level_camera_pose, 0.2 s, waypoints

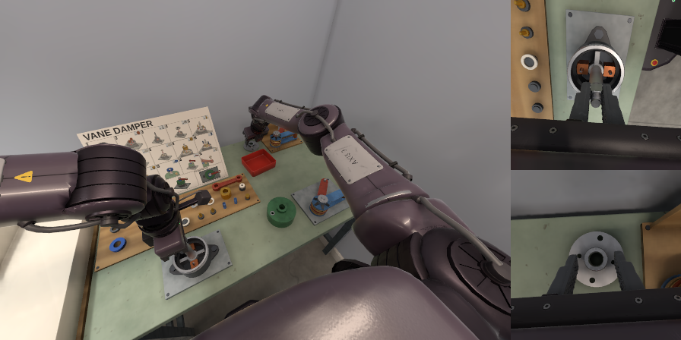R -18 535 712, -22 89 41, 88 0 48, 46. L -181 440 158, 0 100 0, 44 0 -90, 14. Base. Camera 568, 0 73 69, 100 0 0
R496634428478589541588500548046 L455610290500600500544500410014 B500500500

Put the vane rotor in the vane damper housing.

R495637428478588541588500548046 L455610290500600500544500410000
